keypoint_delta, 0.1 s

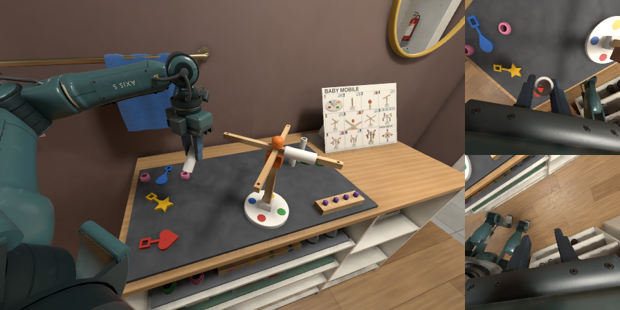R 428 169 104, -1 100 9, 100 0 3, 42. L -105 277 394, -1 100 -2, 83 0 -55, 26. Base. Head 28 36. Camera 1327, 0 58 81, 100 0 0

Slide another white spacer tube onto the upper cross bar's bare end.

R500500500 L502498523472496488510496450 B500500500 E499500
